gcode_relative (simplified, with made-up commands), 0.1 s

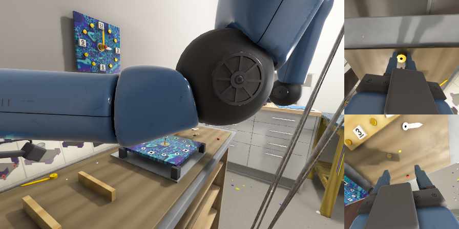R 397 -317 950, 0 0 -100, -30 -95 0, 70. L 462 450 880, 0 0 -100, 98 -21 0, 25. Base. Camera 145 461 1136, 49 -85 -21, -86 -51 5

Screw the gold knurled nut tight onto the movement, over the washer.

T2 G91 G1 X-1.4 Y-14.8 Z8.4 A0.0 B0.0 C2.3 S0.3
